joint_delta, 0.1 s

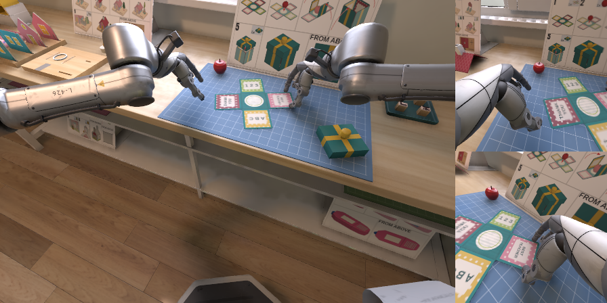R joints 71 80 -76 127 54 -51 91, 631 -238 18, 2 34 -94, 99 -10 -2, 40, tips 13 13 128, 16 91 129, 7 48 68, -11 47 60. L joints 68 52 -64 119 46 -60 104, 664 21 50, 2 -58 -82, -100 -5 2, 46, tips 12 -8 133, 16 -93 134, 7 -47 80, -11 -43 71. Torso joints 504. Base. Head -5 51. Camera 131 -8 397, 63 -6 -77, -9 -100 0

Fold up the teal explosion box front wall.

R498471506533446414616485t499507498i501489499m500500500r500500500 L500500500500500500500499t500500500i500501500m500500500r500500499 B500500500
